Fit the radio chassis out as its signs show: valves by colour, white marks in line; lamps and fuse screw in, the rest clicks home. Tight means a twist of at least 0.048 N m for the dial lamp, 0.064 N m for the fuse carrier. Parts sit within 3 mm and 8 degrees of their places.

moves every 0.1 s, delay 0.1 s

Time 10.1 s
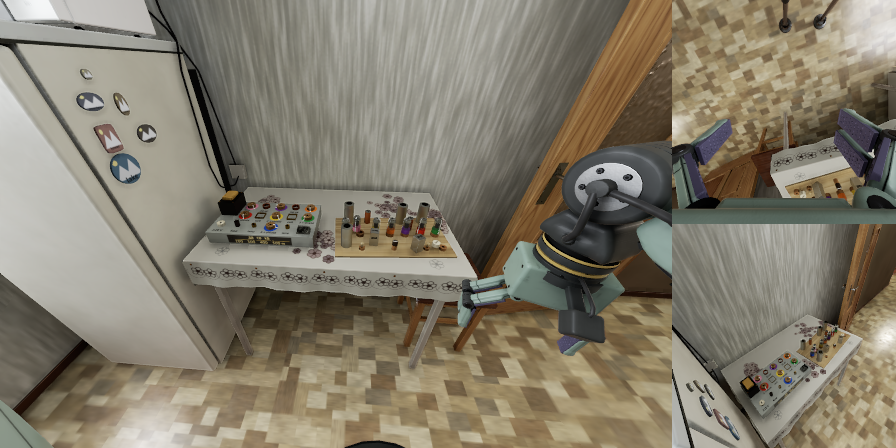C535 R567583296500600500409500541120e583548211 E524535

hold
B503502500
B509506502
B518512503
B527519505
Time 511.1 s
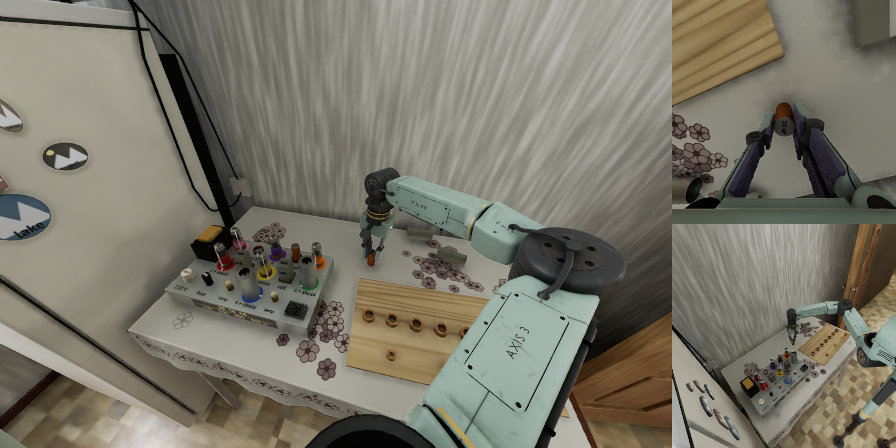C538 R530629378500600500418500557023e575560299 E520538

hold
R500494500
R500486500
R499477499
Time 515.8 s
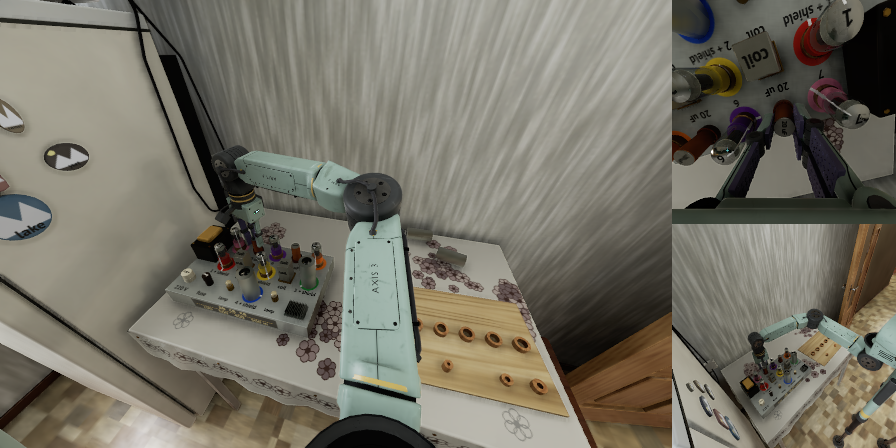C538 R439615380500600501418499557023e516555332 E520538

R500501500499500499509
hold
hold
R500498500
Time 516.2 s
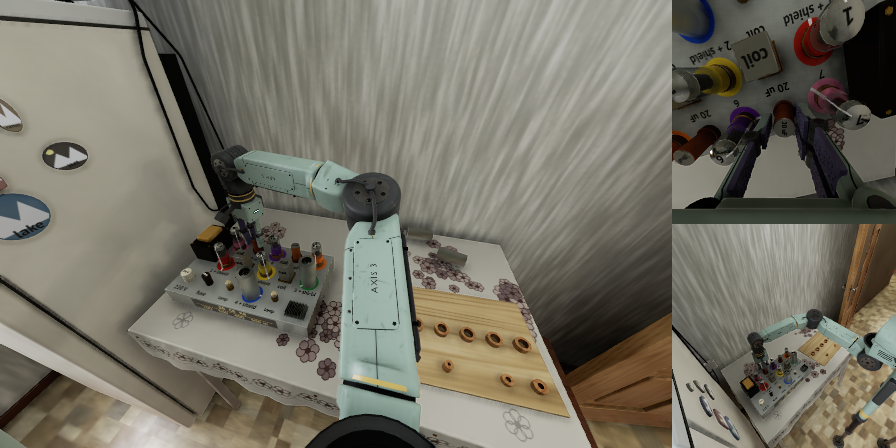C538 R439616379500600500418500557032e516555331 E520538

R500493500
R500487500
R500478500
R500471500
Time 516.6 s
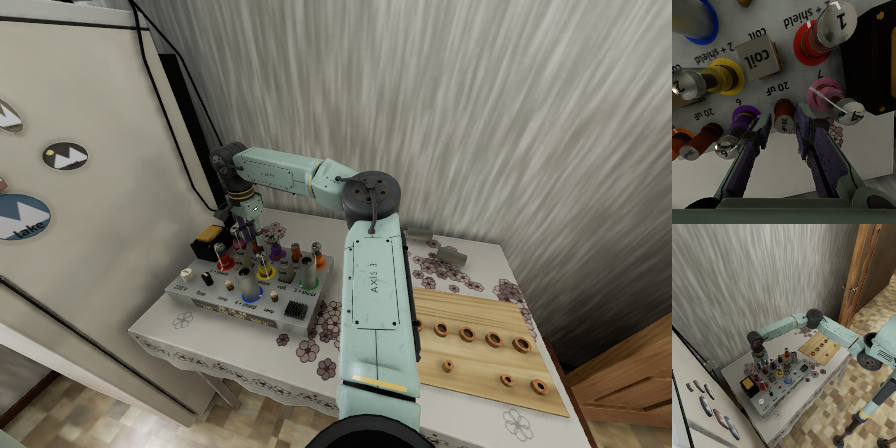C538 R439613379500600500418500557032e516554331 E520538

R500467500
R500468500
R500472500
R500478500
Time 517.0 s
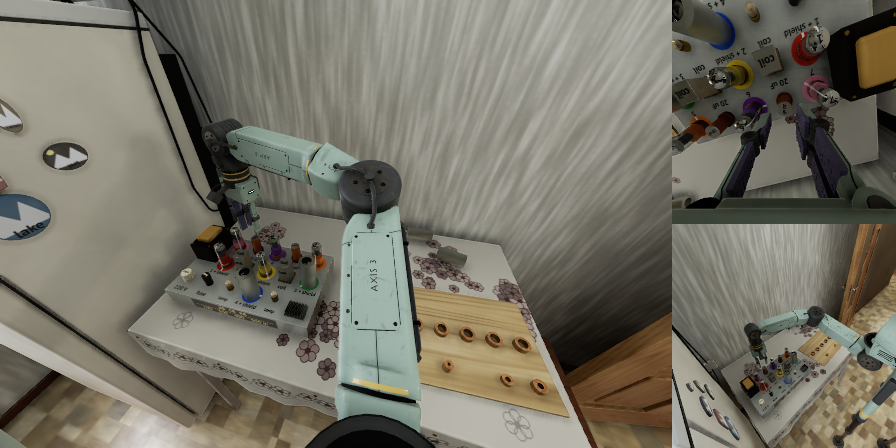C538 R440599379500600500418500557032e514548329 E520538

R500487500
hold
R500500500
hold
R501500500500501501521
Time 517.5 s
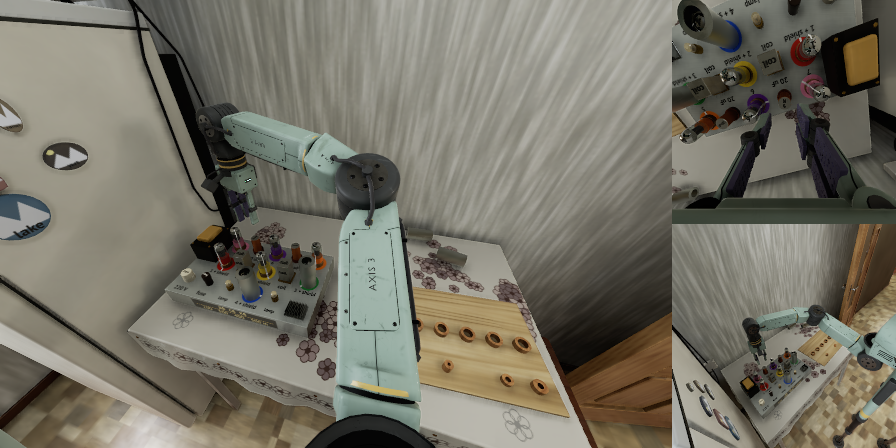C538 R440593379500600500418500557032e512546328 E520538

R505502503499505501500
R511505505498510501500
R515506507497514501500
R518506508497516501500
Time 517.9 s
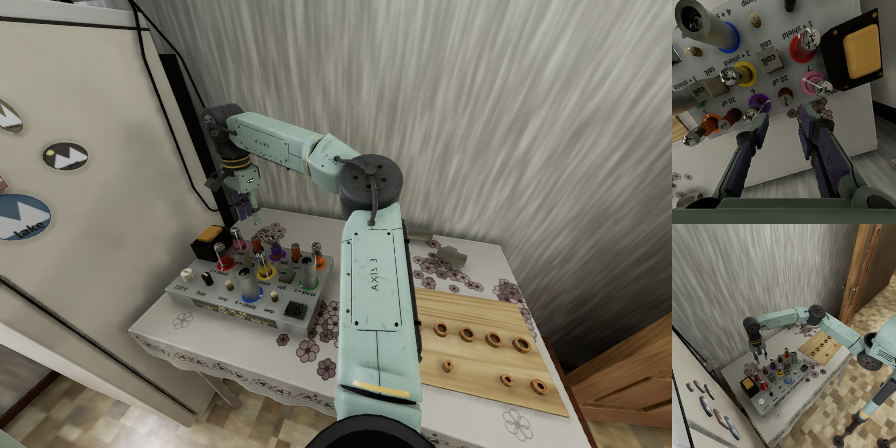C538 R442594380499600499422500563043e514546328 E520538

R519506508497517501500
R520506508497518501500
R521506508496518501500
R521506508496519500500
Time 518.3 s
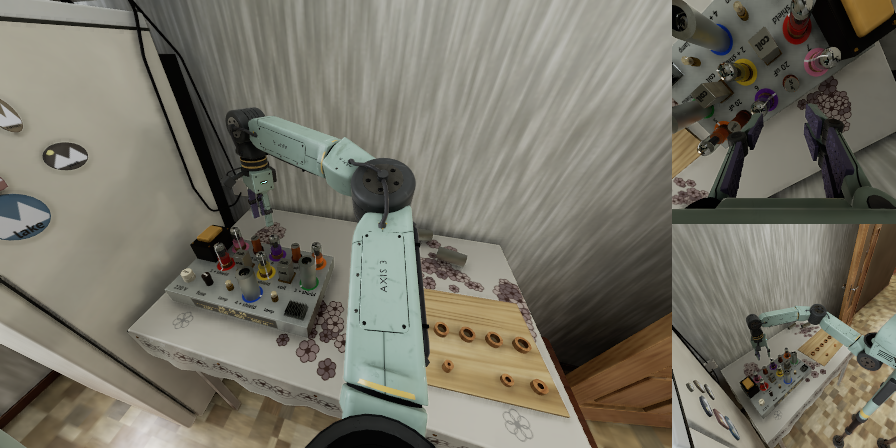C538 R450596383497600495441502581053e519548328 E520538

R521507507496519500500
R520506507497518501500
R521506507497518501500
R520505507496518500500
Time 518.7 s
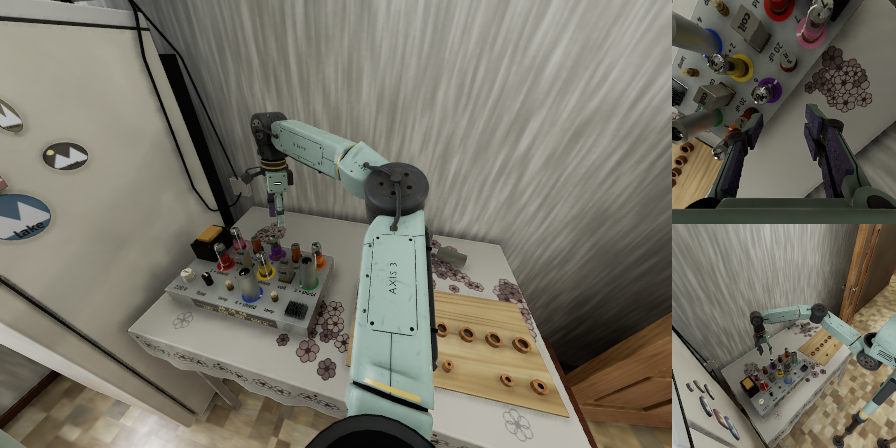C538 R459599387493599490466507594053e525550328 E520538

R520505506496518500500e511500497
R521505506496518501500e513499496
R522505506497518501500
R521505505496518500500
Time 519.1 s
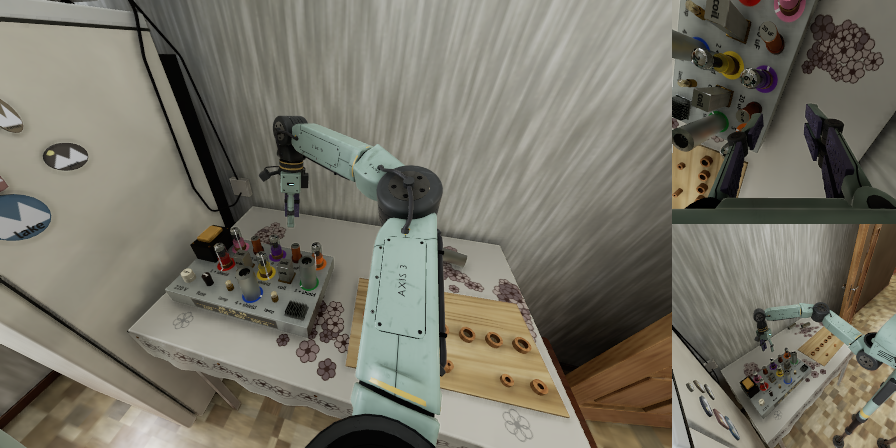C538 R468602389489599487493513599053e530550326 E520538

R521505505496519500500
R520505505496518500500
R522505505496518500500
R521504504496518501500
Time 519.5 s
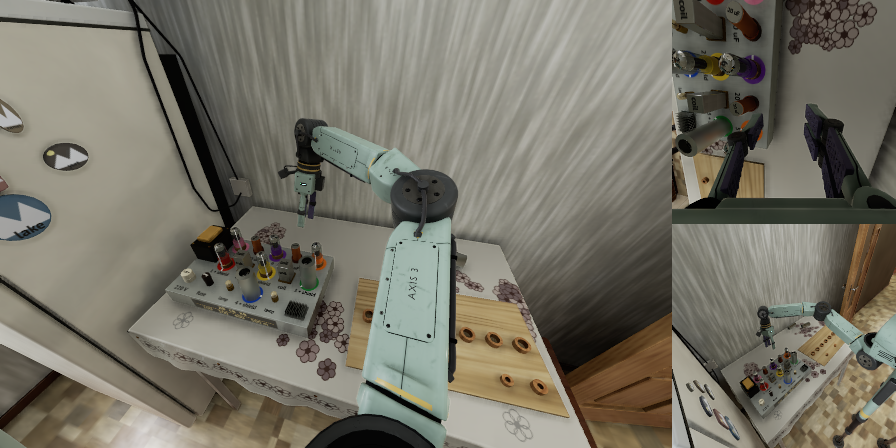C538 R477604391485598485517518597053e536552325 E520538

R522504504496519501500
R522505504496518500500
R522505504496518500500
R522504504495518500500
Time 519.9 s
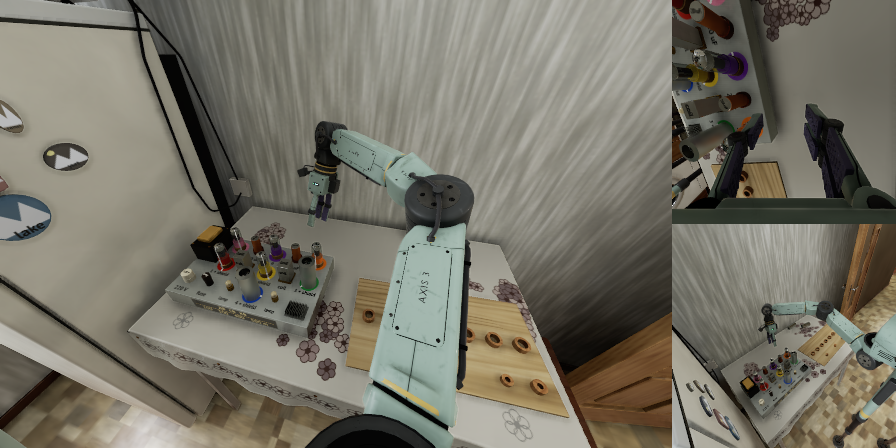C538 R487606393480597484546524585053e541553323 E520538

R522504503495518500500
R522504503495518501500
R522504503496518501500
R522503502496518500500
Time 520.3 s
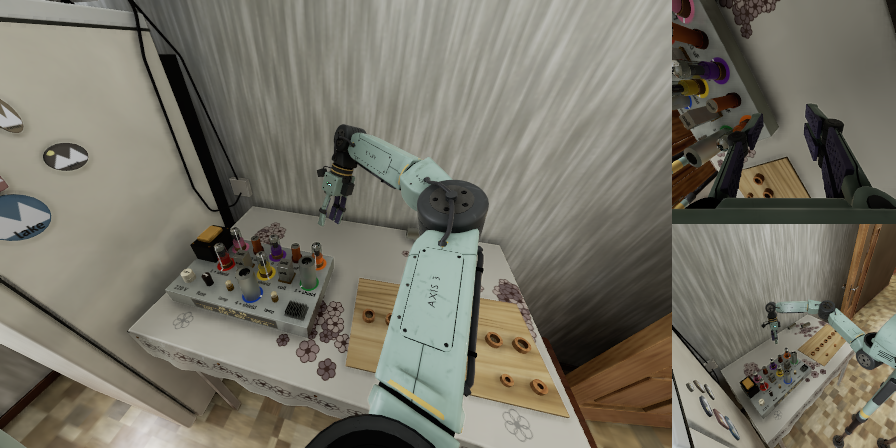C538 R497608395474595483567531567053e546554321 E520538

R522503502495518500500
R522503502495518500500
R523504502495518500500
R522503501495518501500
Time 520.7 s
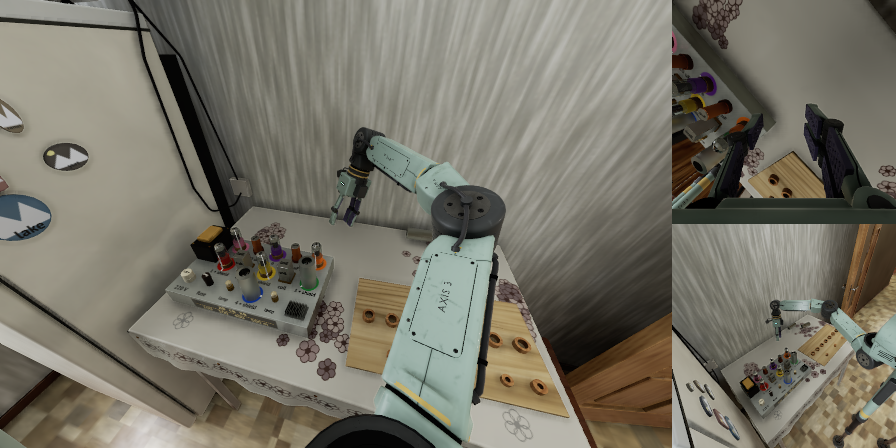C538 R507609396469594484583535544053e551555319 E520538

R523503501495518501500
R523504501495518501500
R523504500495518501500
R523503500495518501500
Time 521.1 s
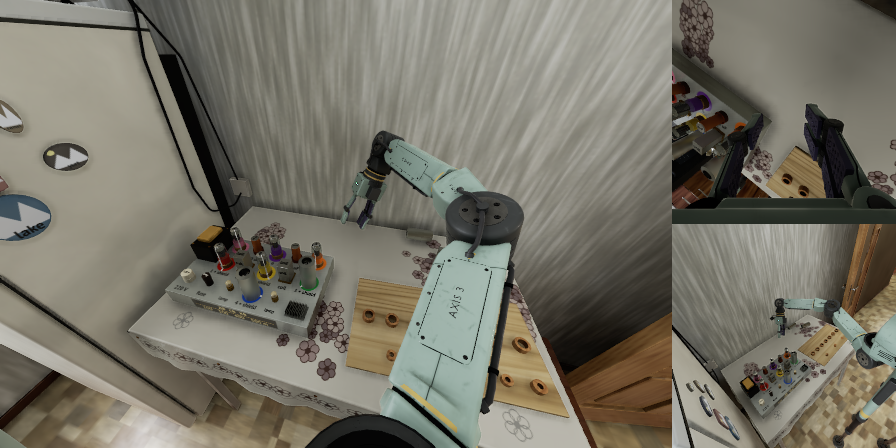C538 R516611396464592486591538518053e556556316 E520538

R523502500495518501500e509498492
R523503500494518501500
R524503499494518501500
R524503499494518501500
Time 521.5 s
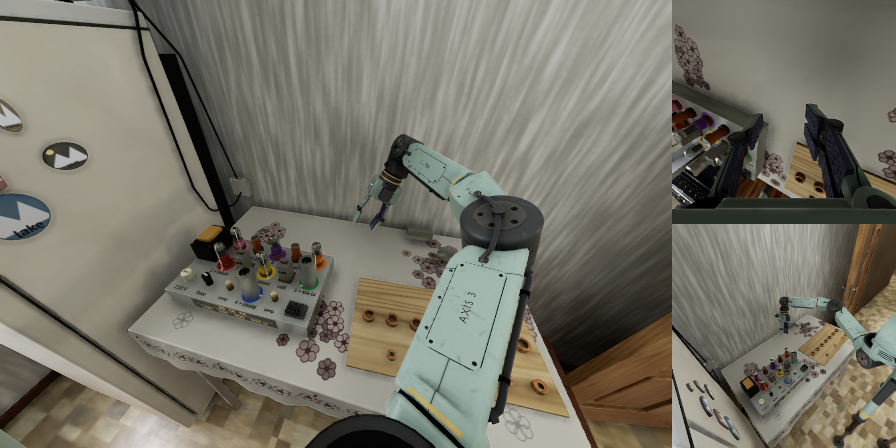C538 R526611396459591490591540489053e561556312 E520538

R524502498494518501500
R523502498495518501500
R524502498495518502500
R524502498494517502500
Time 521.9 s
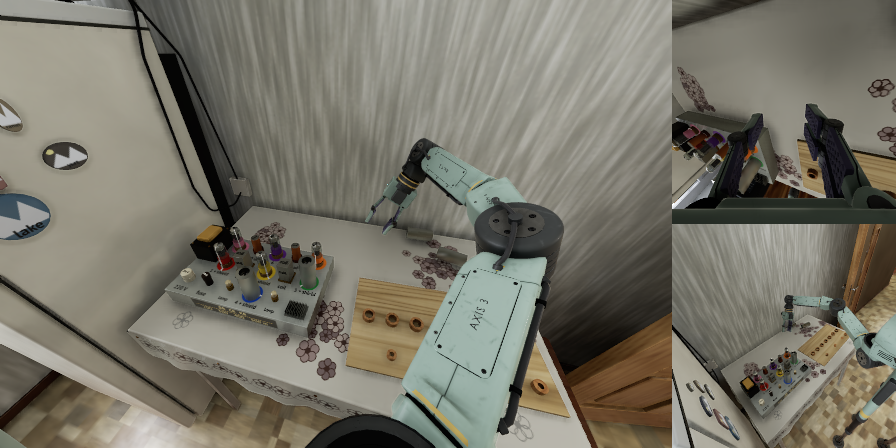C538 R537612395455589494583539461053e565556308 E520538

R524503498494517502500
R524502497494517502500
R524502496494518502500
R524502496494518502500
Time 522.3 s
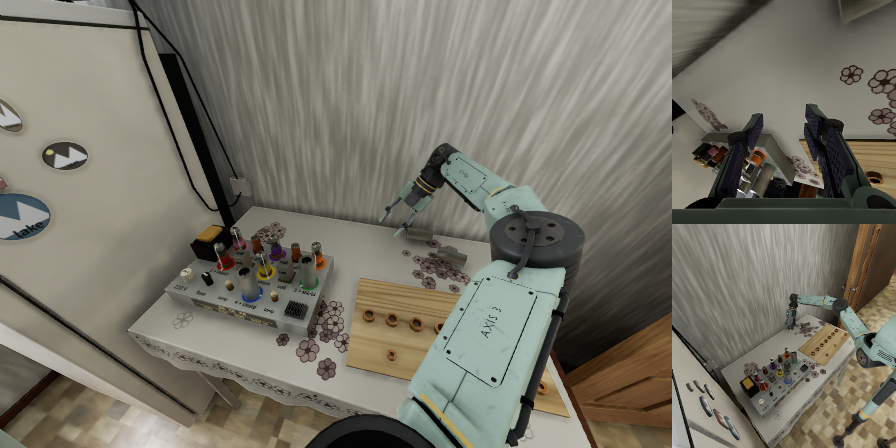C538 R548613394451587498568538437053e569557305 E520538

R524502496495517502500
R525502496495517502500
R525501495494518502500
R525501495494518503500
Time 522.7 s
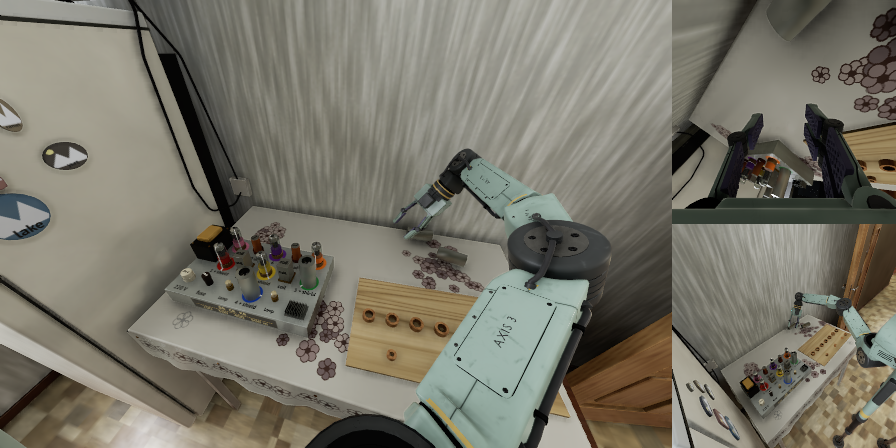C538 R558614392448585505548533419053e574558300 E520538

R525501494494518503500
R525502494494517503500
R525501494494517503500
R525502493494518504500e507498489
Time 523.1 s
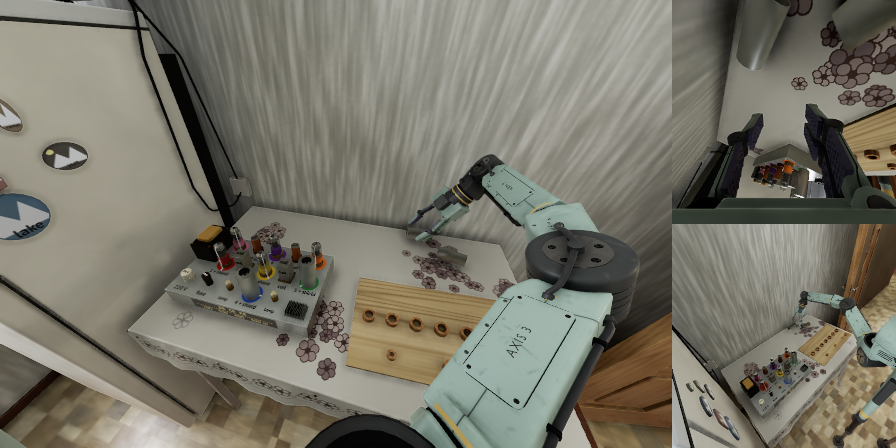C538 R569615390447584511522527406053e577559296 E520538

R524501492494517504500
R525501492494517503500
R525501492495517504500
R526501491495517504500
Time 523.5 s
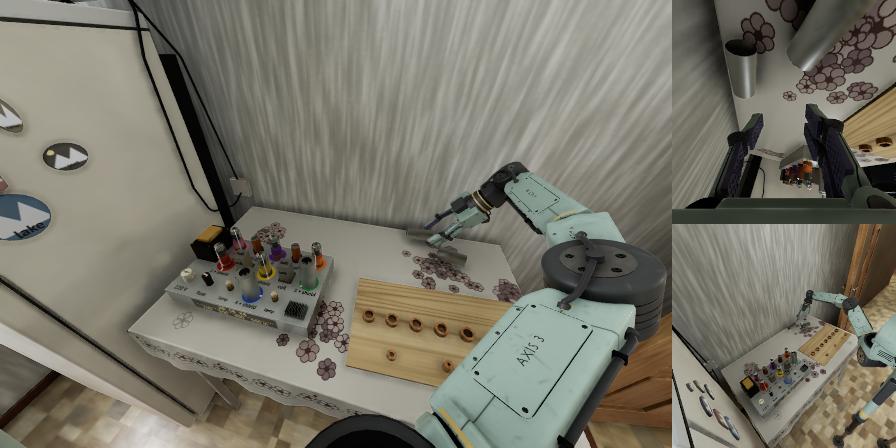C538 R580616386446582518495518402053e580558291 E520538

R525501491494517504500
R525501491494517504500
R525501490495517504500
R524501490495516505500
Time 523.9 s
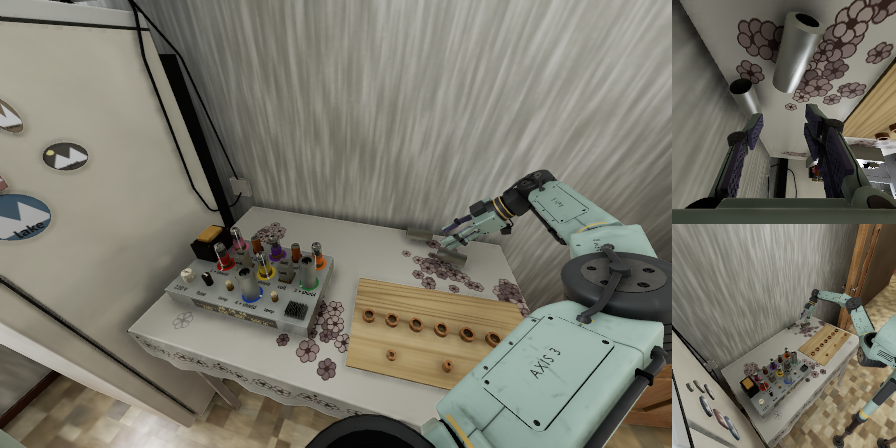C538 R591616382446580525469509405053e583559286 E520538

R520500491496514504500
R515503493497511503500
R509513496498506502500
R503523499
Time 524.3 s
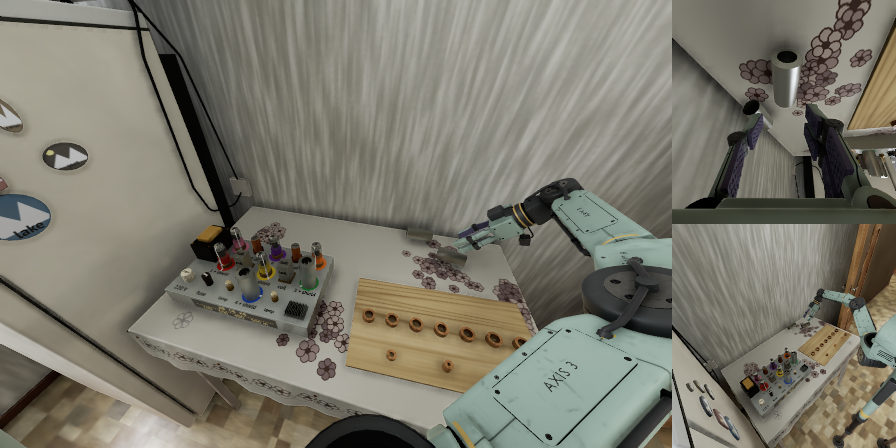C538 R600617378448579532449501414053e586560281 E520538

R499519501
R499509500
R500502499
hold
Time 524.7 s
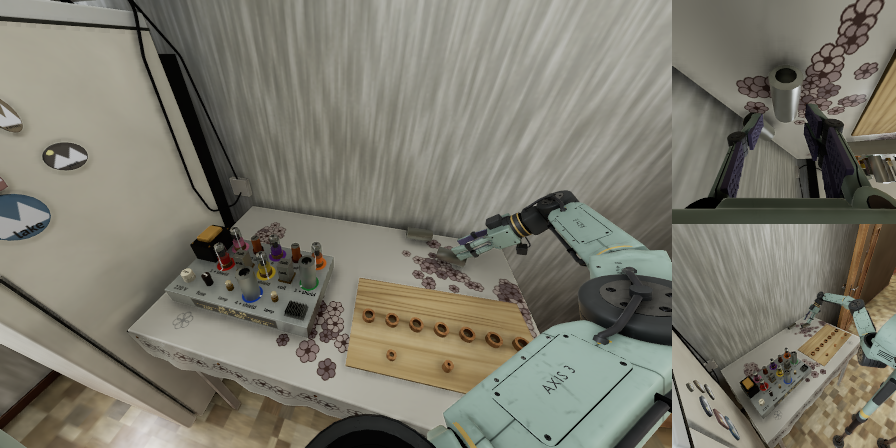C538 R601624378447579532448500415053e587563281 E520538

hold
hold
R500503500
R501506499500499500500
R501508498
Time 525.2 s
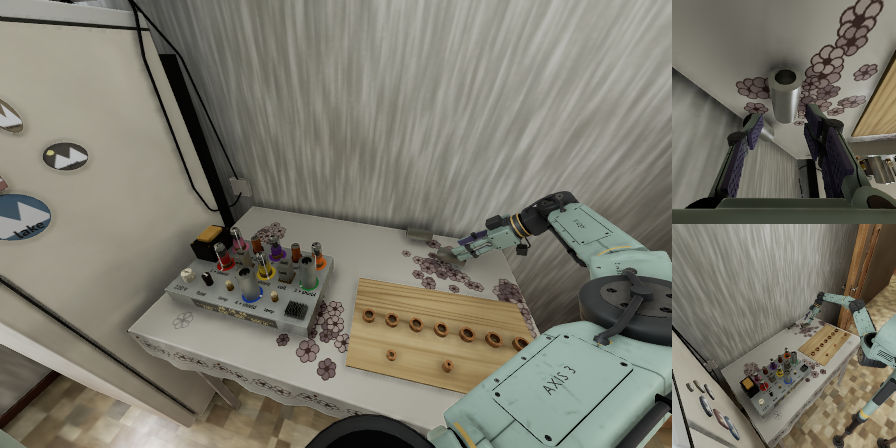C538 R601624378447579532448500415053e587563281 E520538

R501508498
R500510499
R500513500
R500515500
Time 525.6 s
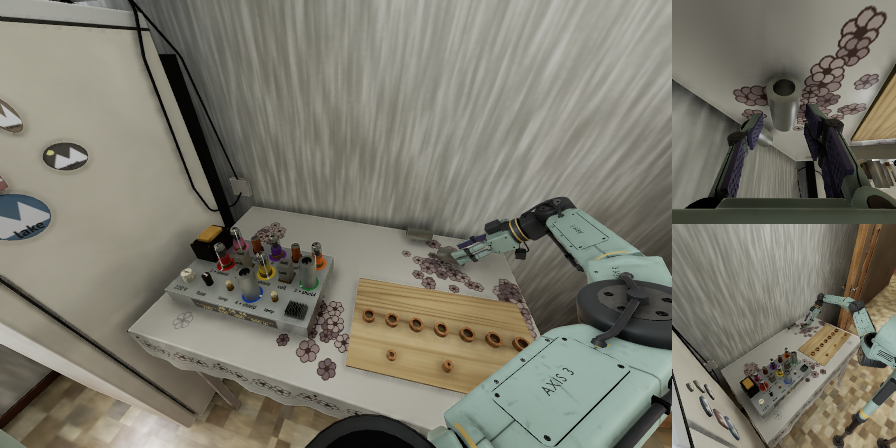C538 R601628377447579532448500414053e587565281 E520538

R500514500
R500510500
R500506500
R500503500
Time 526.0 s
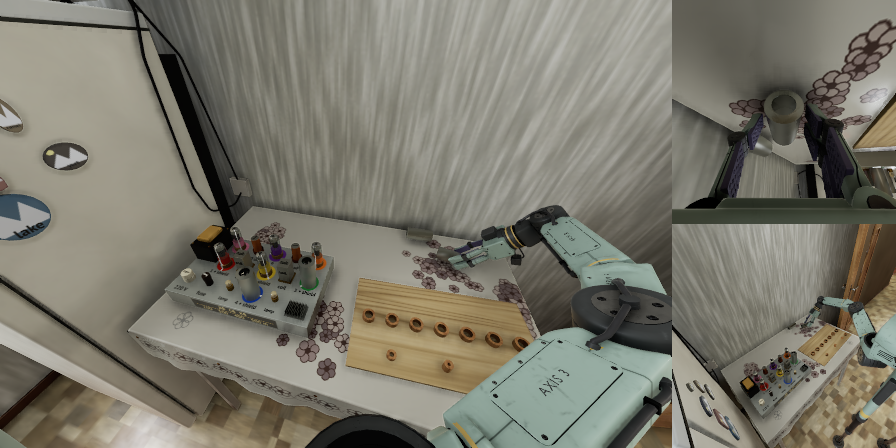C538 R601634377447579532448500414053e587568282 E520538

hold
R500500500500500500478
hold
hold
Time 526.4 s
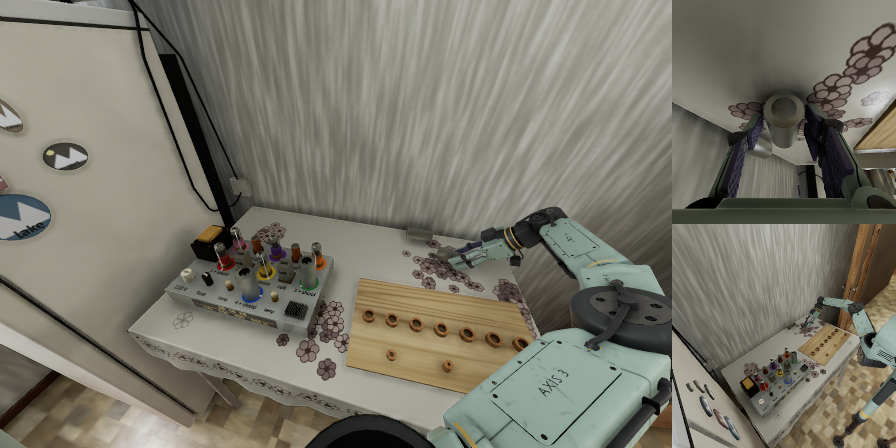C538 R601634377447579532448500414052e588569282 E520538

hold
hold
hold
hold
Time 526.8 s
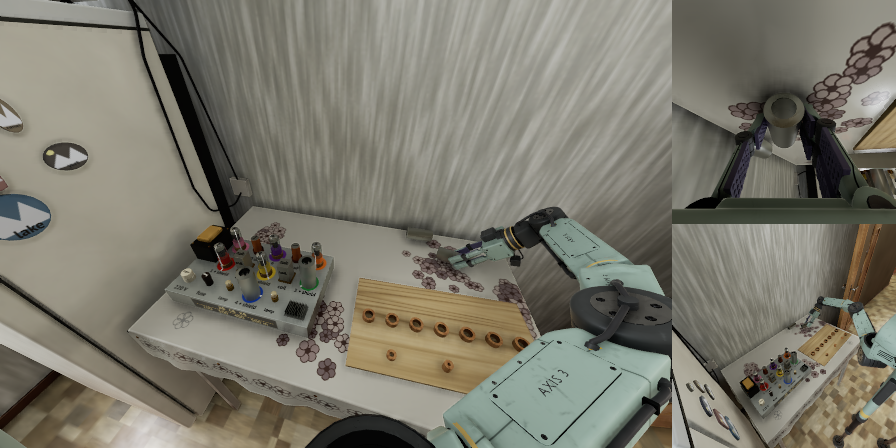C538 R601634377447579532448500414041e588569282 E520538

hold
hold
hold
R500494500
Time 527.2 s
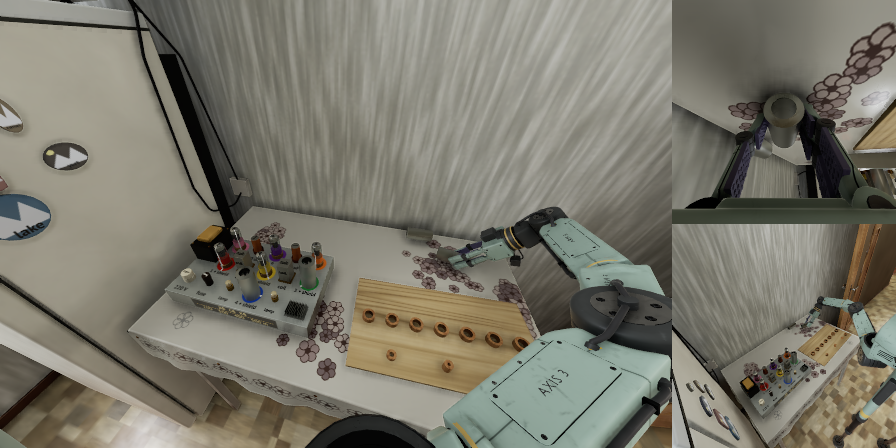C538 R601634377447579532448500414041e588569282 E520538

R500487500
R500478500
R500473500
R500471500
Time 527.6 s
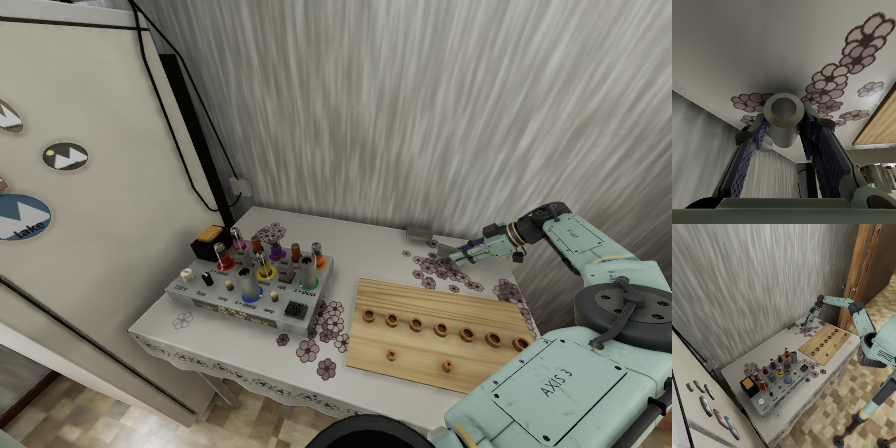C538 R601629377447579532448500414041e587566281 E520538

R500471500
R500470500
R500471500e495485503
R500474500500499500500
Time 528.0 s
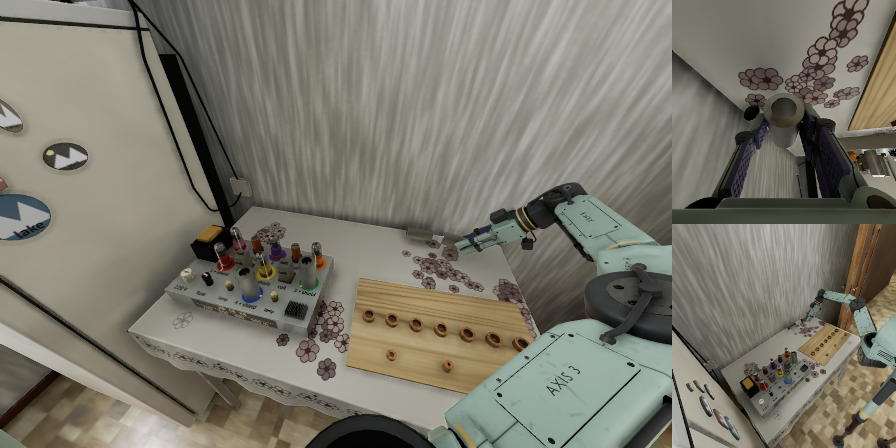C538 R601616377447579532448500414041e586560281 E520538

R499479499
R493495495497497498500
R488510490493494496500
R484519486491491494500
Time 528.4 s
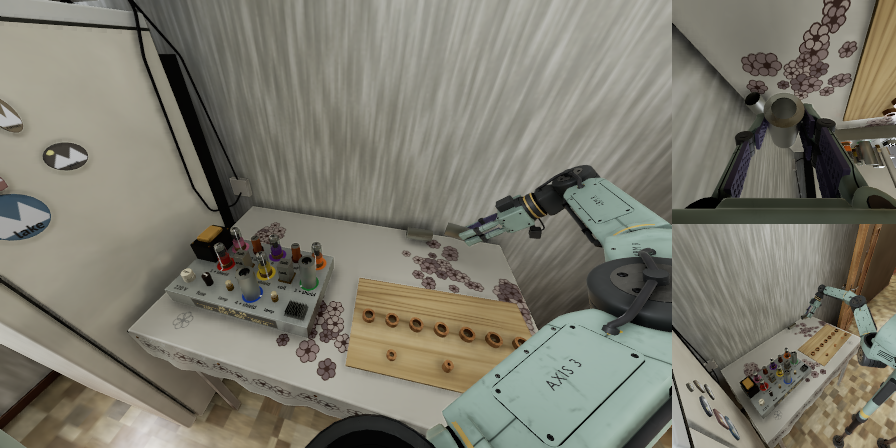C538 R600609376448580529450499413041e584555282 E520538

R482522482490489492500e499496499
R482522480490487491500e500498498
R483521480490487490500e500498499
R485518482491488489500e500497499
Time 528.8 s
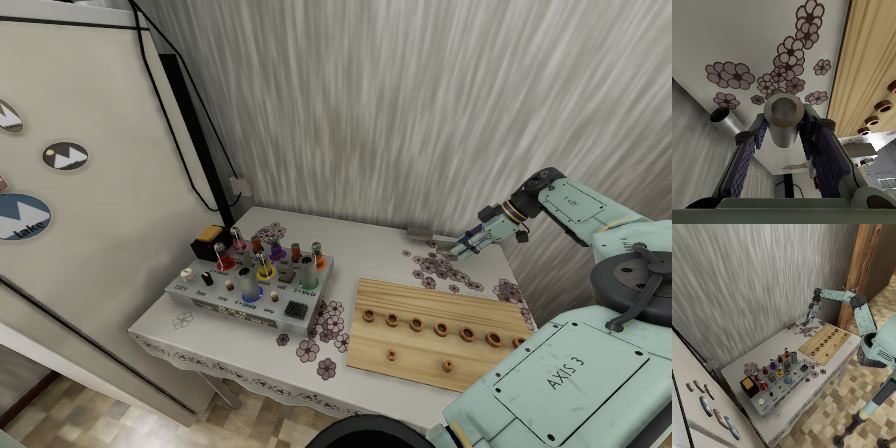C538 R592618369454588510464491407041e584553281 E520538

R487515482491488489500e500499499
R490512483492487488500e499497499
R492511484494487488500e500497498
R493509486495487487500e502501496
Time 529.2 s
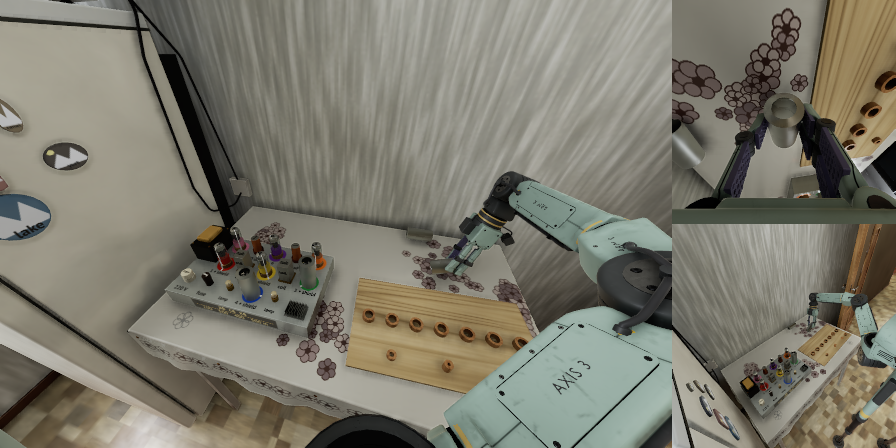C538 R587625361470595490480484403041e584552280 E520538

R494507487495488486500e501499497
R496504489496488486500e501499496
R497502491498488486500e502501496
R499503493499489485500e502502496
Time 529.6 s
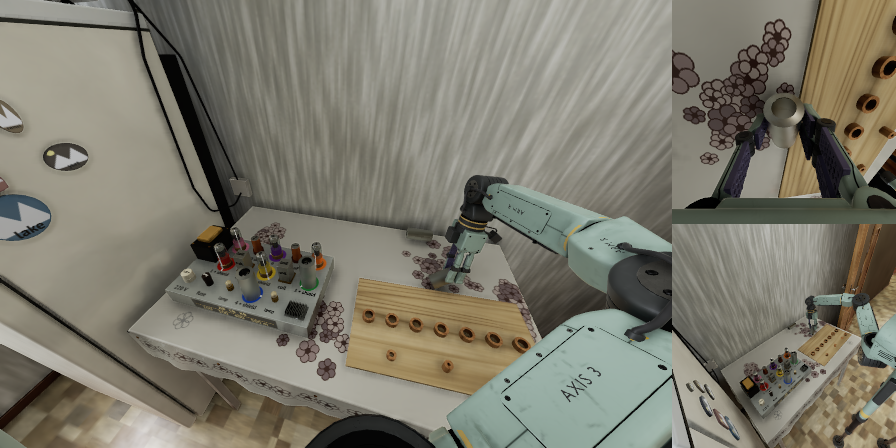C538 R584627356493598480495480402041e584552279 E520538

R499502493499488485500e502501497
R499499494500488485500e502501497
R499497497501489485500e502502497
R498494499502489484500e501501498
